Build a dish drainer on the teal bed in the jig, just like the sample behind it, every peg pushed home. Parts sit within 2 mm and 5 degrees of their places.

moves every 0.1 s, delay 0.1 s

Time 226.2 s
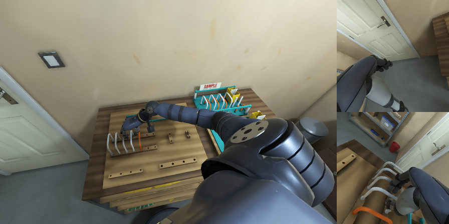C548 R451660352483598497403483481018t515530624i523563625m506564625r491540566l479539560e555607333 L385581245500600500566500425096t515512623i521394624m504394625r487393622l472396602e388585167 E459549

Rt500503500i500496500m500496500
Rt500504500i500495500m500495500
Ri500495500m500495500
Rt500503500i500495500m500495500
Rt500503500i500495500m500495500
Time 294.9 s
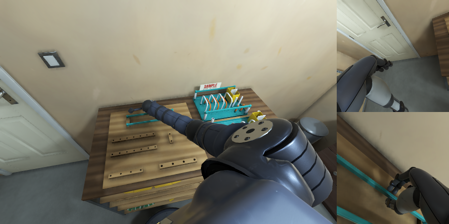C548 R470678409508599511480491598013t515534624i523562625m507562625r490540566l478540559e530613327 L385581245500600500566500425096t515512623i521394624m504394625r487393622l472396602e388585167 E459549

Rt500503500i500496500m500495500
Rt500501500i500496500m500495500
Rt500499500i500496500m500499500
Ri500495500
Rt500505499i500499500m499497499
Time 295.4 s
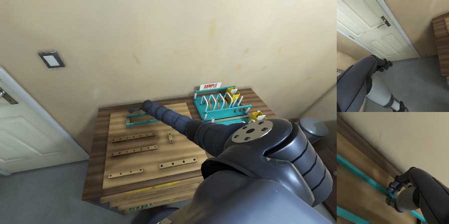C548 R470678409508599511480491598006t515536625i524557625m507557626r490540566l478540559e530613327 L385581245500600500566500425096t515512623i521394624m504394625r487393622l472396602e388585167 E459549

Rt501511497i499498499m499495498r500501498l501500498
Rt501512496r500500497
Rt501511497i499496498m500495498l501500497
Rr500500497
Rr500500497l501500498
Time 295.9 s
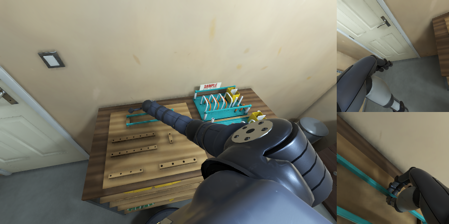C548 R470678409508599511480491598004t515537624i523556625m506556626r490540564l479540557e530613327 L385581245500600500566500425096t515512623i521394624m504394625r487393622l472396602e388585167 E459549

Rt501509497l500500498
Rr500498500l500500498
Rr500499500
hold
Rr500499501
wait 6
R500497500
R500493500
R500486500
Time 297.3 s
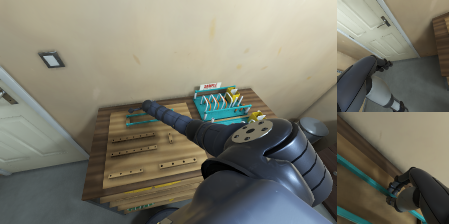C548 R470678409508599511480491598004t515537624i524556625m506556626r490537562l479540554e530613327 L385581245500600500566500425096t515512623i521394624m504394625r487393622l472396602e388585167 E459549

R500479500
R500475500
R501473501
R510474507
R521474515
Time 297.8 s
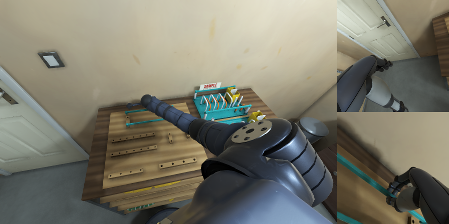C548 R470667409508599511480491598004t515537624i523556625m506556626r490537562l479540554e534613329 L385581245500600500566500425096t515512623i521394624m504394625r487393622l472396602e388585167 E459549

R538475526
R552475534e533483516
R561475537
R564475535
R565482528
